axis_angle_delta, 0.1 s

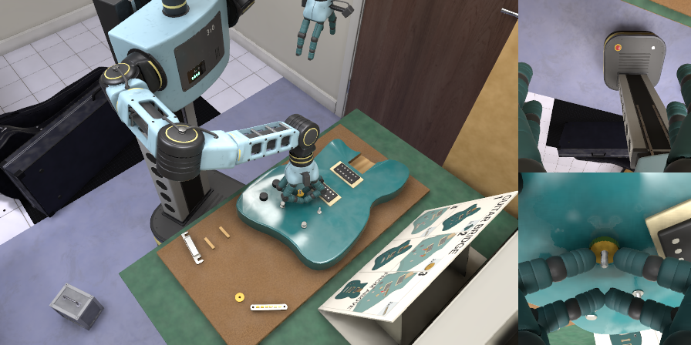R 507 -127 63, 17 -18 -97, 72 70 0, 11, tips 19 -13 109, 19 14 109, -19 7 109, -19 -7 109. L 350 217 300, 0 0 -100, 0 -100 0, 112, tips 19 66 131, 19 -66 131, -19 -66 131, -19 66 131. Base. Camera 765 -709 1016, -34 50 -80, 85 53 -3

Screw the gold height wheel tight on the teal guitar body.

right position: -1.1 -0.6 0.0; rotation: 0.00 -0.02 -1.00 34.0; gripper: 0.0; thumb: 0.0 0.3 -0.1; index: 0.0 -0.5 -0.2; middle: 0.0 -0.3 -0.2; ring: 0.0 0.3 -0.2
left position: 0.0 0.0 0.0; rotation: -0.98 -0.19 -0.03 0.1
base: 0.0 0.0 0.0
